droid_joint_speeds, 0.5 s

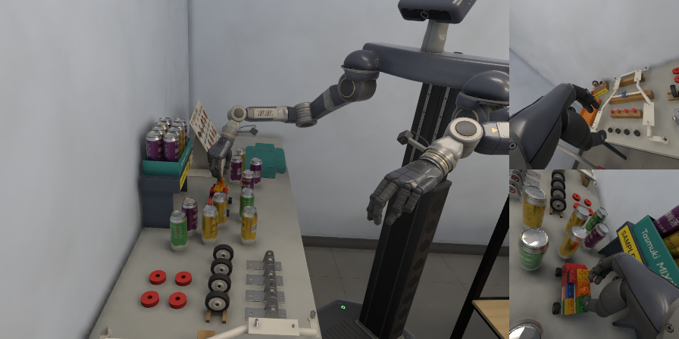R joints 86 56 -78 73 79 -65 -47, 460 -470 968, -3 0 -100, 91 41 -3, 31, tips 15 24 125, 24 70 126, 6 70 125, -10 41 65, -22 39 59. L joints 80 99 -93 125 41 -48 70, 492 268 1193, 37 0 -93, -93 0 -37, 41, tips 15 -19 124, 24 -75 126, 7 -75 126, -10 -40 66, -21 -39 60. Torso joints 716. Base. Camera 1070 632 1568, -52 -75 -42, -84 54 6

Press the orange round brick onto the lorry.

[-0.47, 0.25, -0.12, -0.25, -0.16, -0.17, 0.36, 0.59, 0.000, 0.000, 0.000, 0.000, 0.000, 0.000, 0.000, 0.000, 0.000, 0.000, 0.000, 0.000, 0.000, 0.000, 0.000, 0.01, 0.00, 0.00, 0.01, -0.01, 0.00, 0.00, 0.56, 0.000, 0.000, 0.000, 0.000, 0.000, 0.000, 0.000, 0.000, 0.000, 0.000, 0.000, 0.000, 0.000, 0.000, 0.000, 0.001, 0.000, 0.000, 0.000]
